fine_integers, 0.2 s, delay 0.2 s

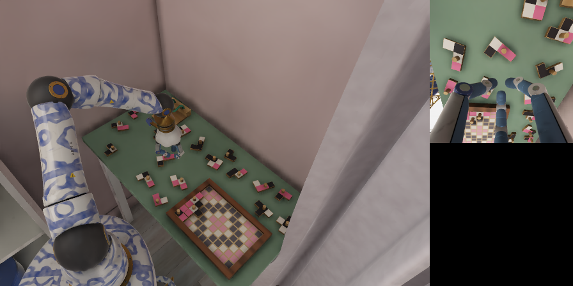R 499 -170 853, 4 -6 -100, 32 -95 7, 18, tips 0 -17 146, 15 8 146, -15 8 147. Base. Camera -230 -248 1784, 64 -7 -77, -7 -100 3
49897,-17041,85333,30395,4980,453,1782,0,-1674,14609,1457,831,14640,-1504,837,14675,0,0,0

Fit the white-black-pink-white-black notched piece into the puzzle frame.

60382,-13272,89736,28091,11455,476,1802,0,-1597,14607,1471,829,14636,-1445,869,14672,16,4,-2
